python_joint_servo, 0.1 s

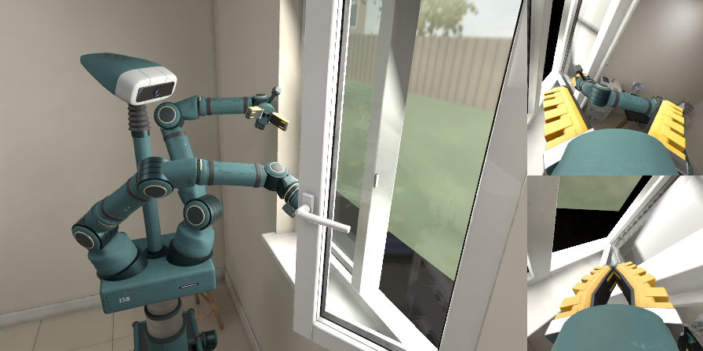R joints -51 61 31 66 78 -56 39, 469 442 1321, 81 43 -39, 57 -48 66, 0. L joints 49 -47 -25 113 61 87 112, 152 397 1527, 98 -21 -7, -17 -92 36, 87. Torso joints 192. Camera 1244 -7 1807, -87 31 -38, 33 94 0
right.servo_j([-0.886, 1.067, 0.549, 1.150, 1.362, -0.976, 0.685])
right.gripper.move(0.000)
left.servo_j([0.859, -0.826, -0.440, 1.978, 1.065, 1.517, 1.952])
left.gripper.move(0.087)
torso.move(0.192)

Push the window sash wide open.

right.servo_j([-0.908, 1.149, 0.565, 0.970, 1.448, -1.024, 0.578])
left.servo_j([0.859, -0.826, -0.438, 1.978, 1.066, 1.517, 1.952])
